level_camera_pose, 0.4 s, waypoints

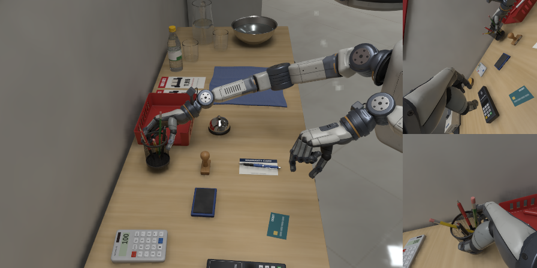R -189 786 942, -34 52 -79, -93 -4 38, 73, tips 15 4 125, 21 92 125, 4 92 125, -13 89 122, -28 90 108. L 211 647 652, -33 88 -33, 94 26 -23, 19, tips 15 -23 125, 15 -70 126, 6 -44 74, -10 -40 66, -21 -39 60. Camera 888, -3 63 78, 100 5 0
R453697486466552421407496538073t500500500i500500500m500500500r500500500l500500500 L553662413467588467594526477019t500500500i500500500m500500500r500500500l500500500

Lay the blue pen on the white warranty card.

R452700487465552422408496539059t502525499i500487500m500493500r500498500l500501500 Ll500500499
